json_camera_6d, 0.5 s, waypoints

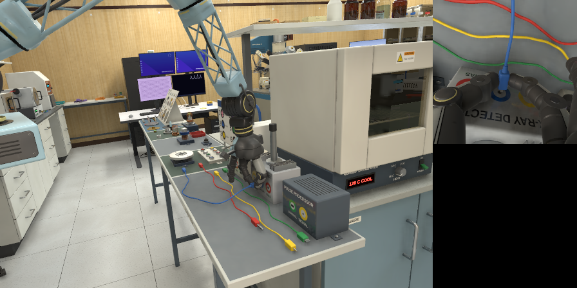R 128 130 988, 21 92 33, -52 -18 84, 8, tips 0 -19 174, 30 95 176, 0 12 177, -30 105 172. Camera 1308, -8 -96 -27
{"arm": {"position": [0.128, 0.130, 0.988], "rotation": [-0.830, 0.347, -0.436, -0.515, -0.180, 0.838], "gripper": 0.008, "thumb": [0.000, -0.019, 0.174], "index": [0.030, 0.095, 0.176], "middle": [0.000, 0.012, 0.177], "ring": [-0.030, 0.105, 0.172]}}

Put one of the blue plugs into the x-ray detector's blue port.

{"arm": {"position": [0.131, 0.128, 0.992], "rotation": [-0.815, 0.351, -0.462, -0.541, -0.174, 0.823], "gripper": 0.000, "thumb": [0.000, -0.003, 0.168], "index": [0.030, 0.091, 0.178], "middle": [0.000, -0.011, 0.166], "ring": [-0.030, 0.096, 0.176]}}
